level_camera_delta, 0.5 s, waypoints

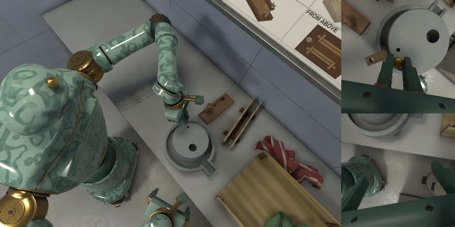R 16 745 -2, 19 91 37, 88 1 -47, 110. L 69 731 291, 33 94 -13, -39 0 -92, 17. Base. Camera 982, 2 92 40, 100 -2 0

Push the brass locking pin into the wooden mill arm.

R500500500 L517517490499501501483 B500500500
